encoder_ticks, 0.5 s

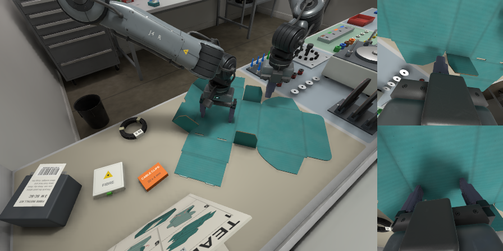R joints 16 13 -65 69 -40 -58 -29, 286 -38 15, 0 0 -100, 79 62 0, 94. L joints 9 25 -42 79 -52 -59 38, 337 174 51, 0 1 -100, -79 -62 0, 0. Torso joints 685. Camera 634 -366 496, -57 33 -75, 55 83 -5
2229,2200,1308,2838,1594,1392,1722,94,2153,2331,1569,2950,1453,1380,2480,0,685

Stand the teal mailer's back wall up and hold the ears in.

2232,2198,1293,2818,1616,1409,1709,94,2130,2335,1559,3012,1456,1335,2505,1,684
